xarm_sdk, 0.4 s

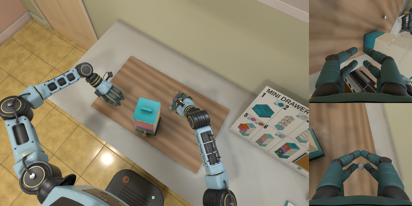R 622 12 960, 43 54 -72, 90 -20 39, 0, tips 18 -6 130, 19 7 130, -19 17 131, -19 -16 131. L 476 275 941, -2 -72 -69, 18 -68 71, 12, tips 19 14 131, 19 -14 131, -19 -15 131, -19 14 131. Base. Camera 253 -72 1855, 31 19 -93, 51 -86 0
right.set_servo_cartesian([621.6, 12.4, 959.5, 151.7, -35.2, 94.7])
right.set_gripper_position(0)
right.move_thumb(18.3, -6.0, 130.4)
right.move_index(18.6, 7.1, 130.2)
right.move_middle(-18.6, 17.2, 130.8)
right.move_ring(-18.6, -16.2, 130.6)
left.set_servo_cartesian([476.0, 274.6, 940.5, 134.2, 8.4, 6.1])
left.set_gripper_position(95)
left.move_thumb(18.6, 14.4, 131.1)
left.move_index(18.6, -14.3, 130.7)
left.move_middle(-18.6, -14.7, 131.5)
left.move_ring(-18.6, 14.2, 131.1)
base.move(0.0, 0.0, 0.0)

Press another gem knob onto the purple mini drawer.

right.set_servo_cartesian([603.4, 6.4, 952.5, 148.1, -31.7, 100.9])
right.move_thumb(18.3, -4.0, 129.6)
right.move_index(18.6, 3.7, 128.6)
right.move_middle(-18.6, 12.9, 129.2)
right.move_ring(-18.6, -12.2, 129.3)
left.set_servo_cartesian([497.3, 251.7, 937.8, 134.2, 8.4, 6.1])
left.set_gripper_position(99)
left.move_thumb(18.6, 14.6, 131.1)
left.move_index(18.6, -14.6, 130.8)
left.move_middle(-18.6, -14.3, 131.4)
left.move_ring(-18.6, 14.1, 131.1)
base.move(0.0, 0.1, 0.0)
